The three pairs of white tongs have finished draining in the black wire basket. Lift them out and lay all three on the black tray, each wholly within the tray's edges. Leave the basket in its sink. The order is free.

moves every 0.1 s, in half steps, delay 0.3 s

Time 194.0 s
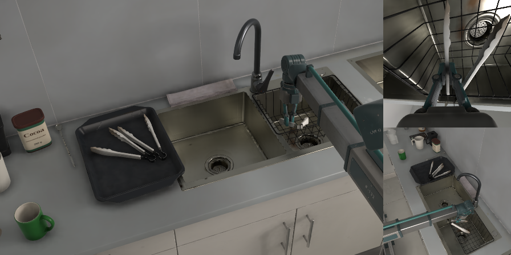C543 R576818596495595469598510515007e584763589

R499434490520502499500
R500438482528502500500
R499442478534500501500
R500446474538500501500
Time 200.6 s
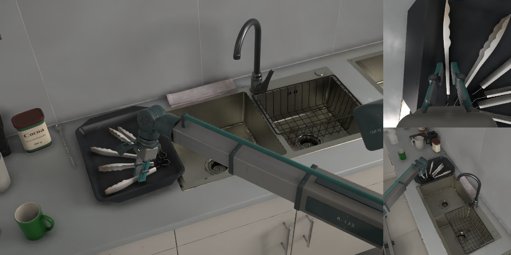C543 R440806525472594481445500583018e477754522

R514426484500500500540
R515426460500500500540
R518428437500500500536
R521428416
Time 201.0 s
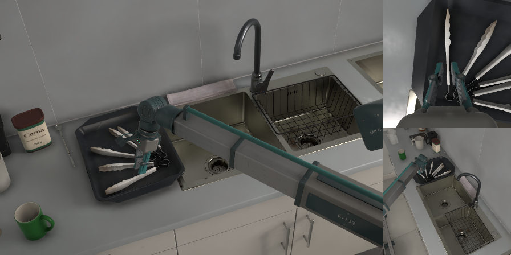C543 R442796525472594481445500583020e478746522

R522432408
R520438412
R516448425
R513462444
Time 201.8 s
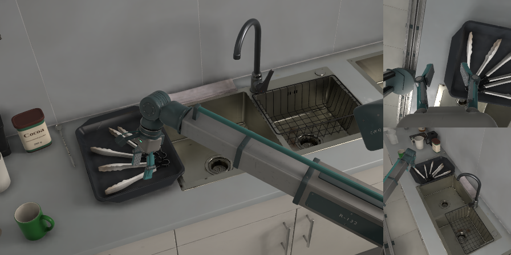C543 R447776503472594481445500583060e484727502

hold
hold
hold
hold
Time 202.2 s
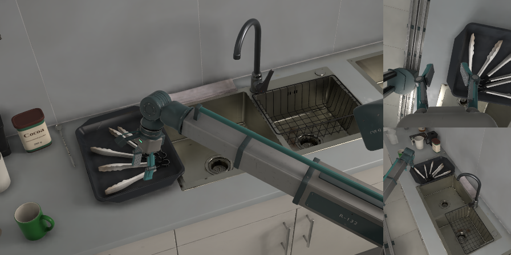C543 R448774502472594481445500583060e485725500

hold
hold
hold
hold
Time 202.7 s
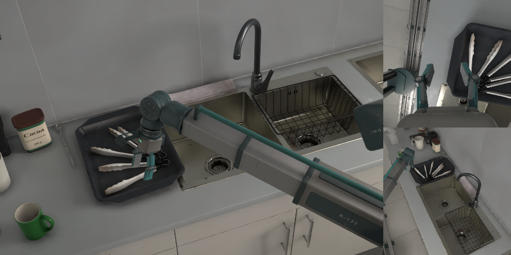C543 R448774502472594481445500583060e485726500

done
